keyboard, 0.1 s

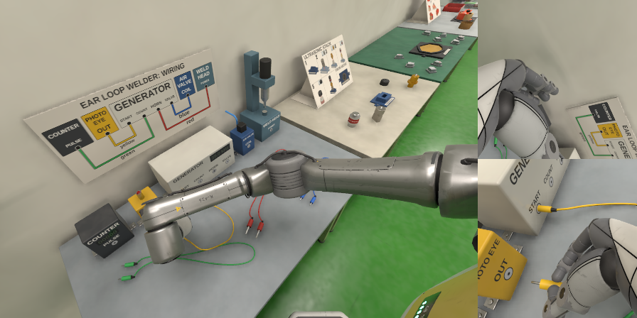R -292 644 336, -71 68 20, 58 39 71, 0, tips 17 37 122, 19 58 124, 7 49 67, -11 46 60. L -373 229 35, 11 14 98, 90 -44 -4, 104, tips 9 10 133, 25 -112 135, 6 -113 135, -11 -113 131. Base. Camera 704, -5 71 70, 100 7 0

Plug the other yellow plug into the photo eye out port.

R> a7 f6 w5 e1 x1
